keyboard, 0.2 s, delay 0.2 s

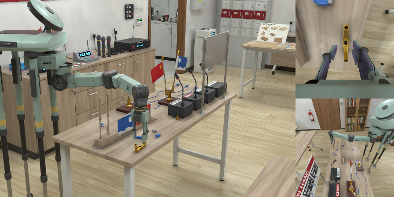R -32 775 1751, -1 100 0, 90 1 -44, 46. Base. Camera 1625, 0 31 95, 100 -1 0

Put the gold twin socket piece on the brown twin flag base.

> f14 w1
